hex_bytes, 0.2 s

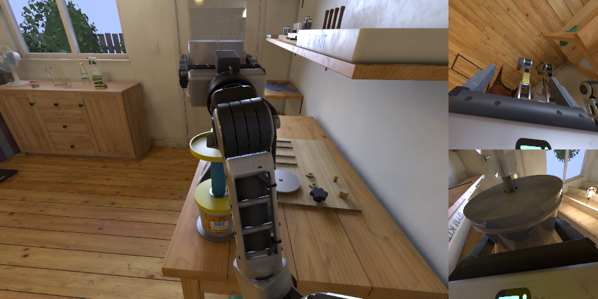R -13 49 427, -16 -23 96, -99 -1 -17, 108. L -306 198 88, 0 100 0, 92 0 40, 110. Base. Camera 476, 0 48 87, 100 0 0

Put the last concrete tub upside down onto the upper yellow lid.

9747FF79E8008008001D3800800800800800800000800800800
